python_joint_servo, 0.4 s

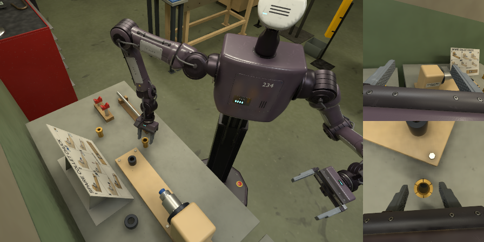R joints 34 106 -126 121 19 -18 -92, 116 -447 879, 28 -6 -96, -22 -97 0, 60. L joints -15 37 32 128 -64 20 -124, 438 198 1238, 53 -84 -11, -83 -54 10, 110. Torso joints 874. Base. Camera 814 -148 1928, -64 -10 -77, -22 98 5
right.servo_j([0.587, 1.855, -2.193, 2.114, 0.327, -0.308, -1.609])
right.gripper.move(0.060)
left.servo_j([-0.261, 0.642, 0.560, 2.227, -1.121, 0.355, -2.164])
left.gripper.move(0.110)
torso.move(0.874)
base.move(0.000, 0.000, 0.000)

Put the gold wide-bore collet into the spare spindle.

right.servo_j([0.584, 1.853, -2.199, 2.113, 0.342, -0.306, -1.614])
right.gripper.move(0.021)
